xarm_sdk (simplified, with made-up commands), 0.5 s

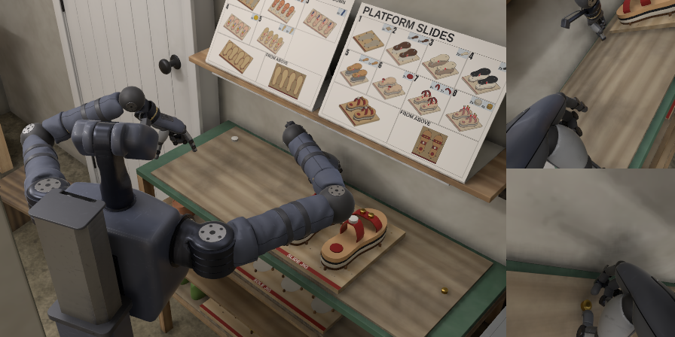R 645 -315 818, 0 0 -100, 61 -79 0, 13, tips 17 27 107, 18 67 108, 6 44 74, -10 40 66, -22 39 60. L 492 111 921, 0 0 -100, -64 77 0, 72, tips 15 12 123, 15 -105 123, 6 -43 74, -10 -41 66, -22 -39 60. Base. Camera -837 -717 1991, 74 32 -59, 39 -92 -1
right.set_servo_cartesian([644.8, -315.0, 817.6, -179.7, 0.1, 37.4])
right.set_gripper_position(118)
right.move_thumb(17.5, 27.1, 106.8)
right.move_index(17.8, 67.2, 107.8)
right.move_middle(5.8, 43.7, 74.1)
right.move_ring(-9.9, 39.9, 65.8)
right.move_little(-21.7, 39.0, 59.5)
left.set_servo_cartesian([491.7, 110.5, 920.9, -180.0, -0.1, -140.1])
left.set_gripper_position(635)
left.move_thumb(15.2, 12.4, 122.9)
left.move_index(14.8, -105.3, 123.4)
left.move_middle(5.7, -43.2, 74.3)
left.move_ring(-10.2, -40.5, 66.1)
left.move_little(-21.7, -38.8, 60.0)
base.move(0.0, 0.0, 0.0)

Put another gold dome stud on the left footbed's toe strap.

right.set_servo_cartesian([645.0, -315.1, 804.8, -179.8, 0.1, 37.3])
right.set_gripper_position(40)
right.move_thumb(17.5, 32.1, 106.8)
right.move_index(18.3, 58.9, 108.0)
right.move_middle(5.8, 43.7, 74.2)
right.move_ring(-9.9, 39.8, 65.8)
right.move_little(-21.5, 38.9, 59.6)
left.set_servo_cartesian([491.8, 110.6, 921.1, -180.0, -0.1, -140.1])
left.move_thumb(15.1, 12.6, 123.3)
left.move_index(14.8, -105.4, 123.4)
left.move_middle(6.2, -43.6, 73.7)
left.move_ring(-10.2, -40.6, 65.8)
left.move_little(-21.2, -38.8, 59.5)
